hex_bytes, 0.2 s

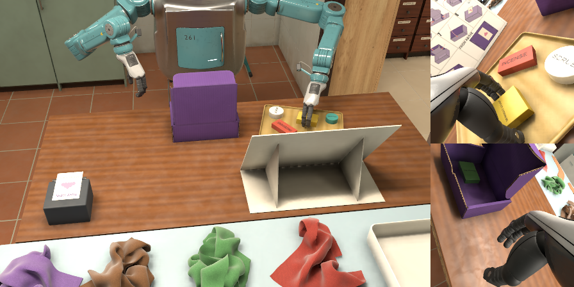R -288 879 1395, -15 97 21, 58 26 -77, 50, tips 15 14 124, 22 79 125, 4 79 125. L 343 1004 1378, 0 100 0, 32 0 95, 68, tips 15 -5 125, 21 -88 125, 4 -88 125. Base. Camera 1866, 0 63 77, 100 0 0

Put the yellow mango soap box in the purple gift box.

80080080080080080079D8008008008008008008008008008008008008008008008288017BC8007FF85D800800851801800800800
